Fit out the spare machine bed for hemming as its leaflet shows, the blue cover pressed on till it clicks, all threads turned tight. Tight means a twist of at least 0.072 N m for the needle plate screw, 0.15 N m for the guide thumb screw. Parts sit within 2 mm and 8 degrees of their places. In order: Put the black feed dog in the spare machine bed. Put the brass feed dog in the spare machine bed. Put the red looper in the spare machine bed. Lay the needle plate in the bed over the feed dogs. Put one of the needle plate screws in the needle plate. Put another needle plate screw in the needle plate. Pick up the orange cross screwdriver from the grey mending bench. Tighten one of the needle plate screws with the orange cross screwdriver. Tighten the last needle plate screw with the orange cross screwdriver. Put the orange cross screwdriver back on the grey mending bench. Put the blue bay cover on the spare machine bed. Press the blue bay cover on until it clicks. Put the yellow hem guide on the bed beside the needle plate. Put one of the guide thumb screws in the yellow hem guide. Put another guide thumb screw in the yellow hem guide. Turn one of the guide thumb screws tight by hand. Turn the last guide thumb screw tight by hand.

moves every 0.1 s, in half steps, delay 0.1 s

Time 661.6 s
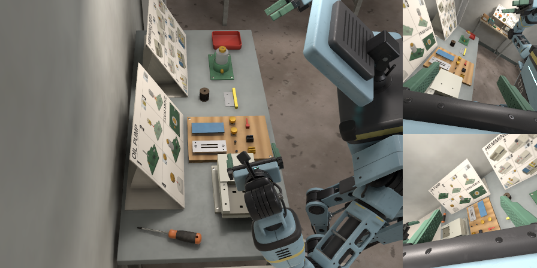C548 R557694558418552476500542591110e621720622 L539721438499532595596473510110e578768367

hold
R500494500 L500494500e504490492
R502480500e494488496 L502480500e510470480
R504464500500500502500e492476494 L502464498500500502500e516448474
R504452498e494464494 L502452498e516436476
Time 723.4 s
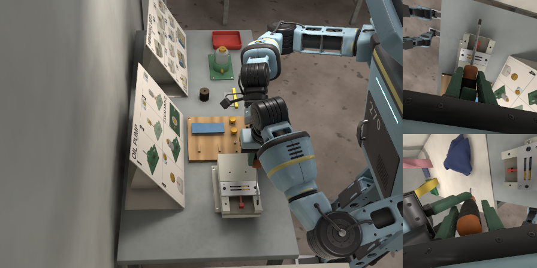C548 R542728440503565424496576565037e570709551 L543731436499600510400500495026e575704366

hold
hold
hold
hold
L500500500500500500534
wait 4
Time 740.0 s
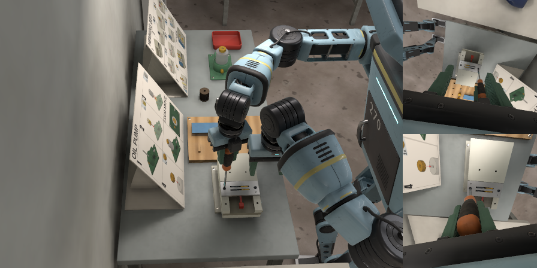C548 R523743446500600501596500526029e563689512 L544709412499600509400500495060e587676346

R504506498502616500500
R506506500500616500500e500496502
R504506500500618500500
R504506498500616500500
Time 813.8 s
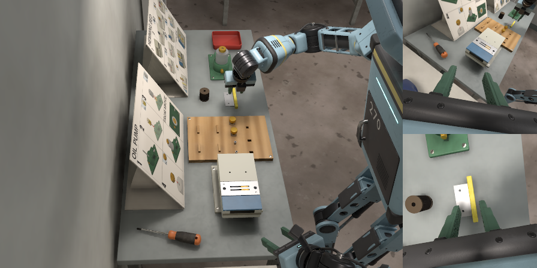C548 R540786566497593536599500510035e609732585 L550740386459557571587500550050e640694312

hold
hold
R502518504502500500500
R502534510
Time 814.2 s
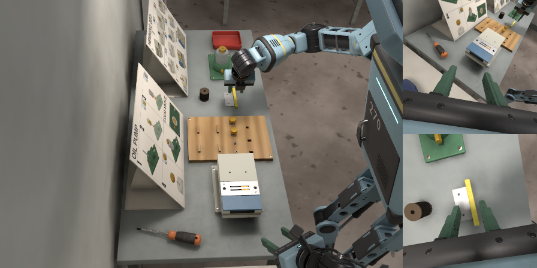C548 R540787567498594535600500507035e610732585 L550740386459557571587500550050e640694312

R504538510500502500500
R502532506
R500528502
R500524500
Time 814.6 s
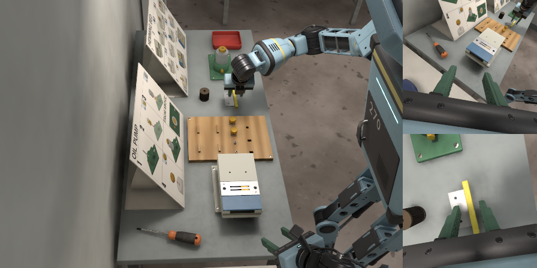C548 R541794569498594535600500506035e611734584 L550740386459557571587500550050e640694312

R500514500
hold
hold
R500500500500500500464
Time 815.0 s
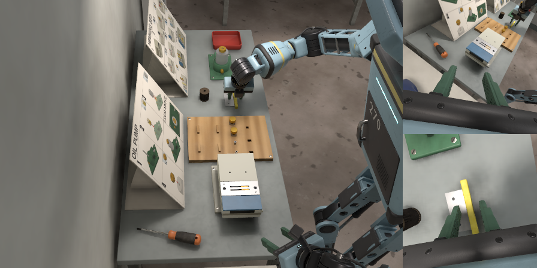C548 R541797569498594535600500506035e611736583 L550740386459557571587500550050e640694312

hold
hold
hold
hold
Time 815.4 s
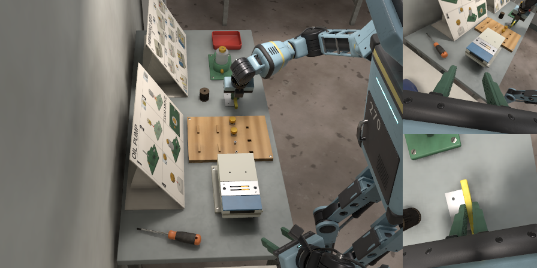C548 R541798569498594535600500506011e611736583 L550740386459557571587500550050e640694312

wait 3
R500488498
R500474494
R498464476
R500460452500504500500
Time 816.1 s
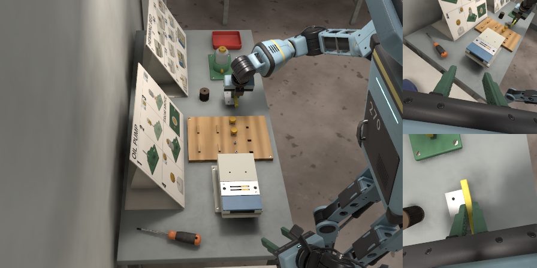C548 R541794568498594535600500506011e611735584 L550740386459557571587500550050e640694312

R500450428500518500500
R498438416500532500500e448506460
R498436408498540498500e436488458
R500440404498542498500e426460464
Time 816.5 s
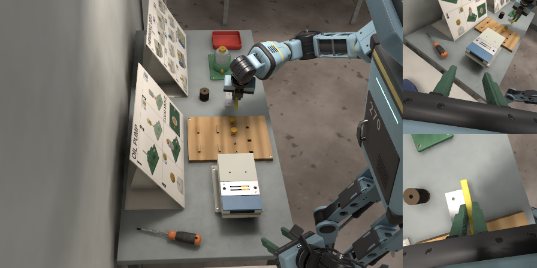C548 R540782552503594535599500490011e603736578 L550740386459557571587500550050e640695312

R500450400498542498500e422440468
R500460398498542498500e426440460
R498470392498542500500e432454446
R498482388498542500500e438466434
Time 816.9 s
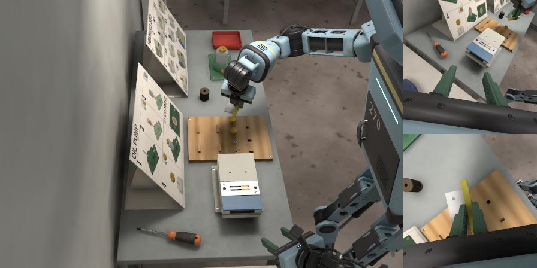C548 R540771530514594532591500459011e587726570 L550740386459557571587500550050e640695312

R498494384498542498500e444472428
R496496384498542500500e448468424
R496498386500540500500e454466424
R498500388500540500500e458464422
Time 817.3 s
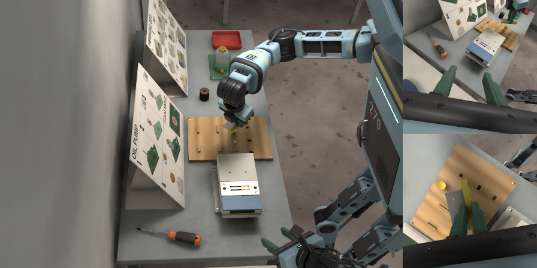C548 R539770505523594526574500433011e574719555 L550740386459557571587500550050e640694313

R498500386498542500500e464462418
R496498386498540500500e472464416
R494498386498540500500e480480410
R496500386500540502500e490498408
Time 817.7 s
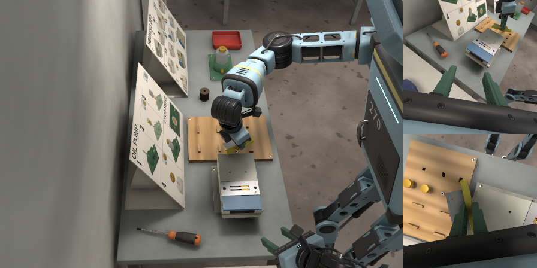C548 R538770480530594518550500414011e566710536 L550740386459557571587500550050e640694313

R496500388500540502500e496504410
R496502396500542500500e502506414
R496512430498542500500e506512446
R498518464498538502500e506514482
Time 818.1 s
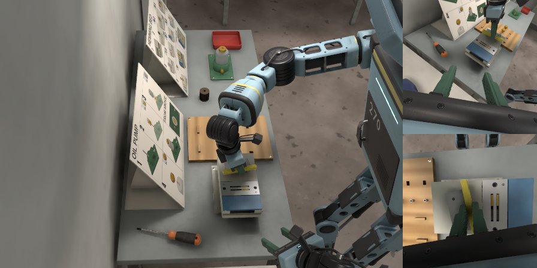C548 R537770456534594508521501402011e565711516 L550740386459557571587500550050e640695312

R500516488498524500500e502510500
R500508498500508500500
hold
hold
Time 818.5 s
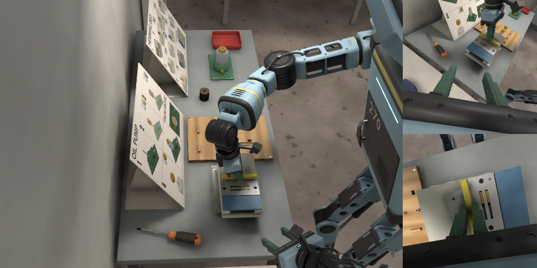C548 R537773454534594503506501400011e566713513 L550740386459557571587500550050e640694313

R500500502
R500504504
R498508504502500500500
R498510502
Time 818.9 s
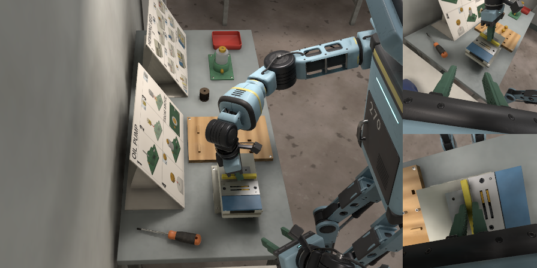C548 R537774454533594503507501400011e566713514 L550740386459557571587500550050e640694312

R500510500502500498500
R500510500
R500508500
R500504500
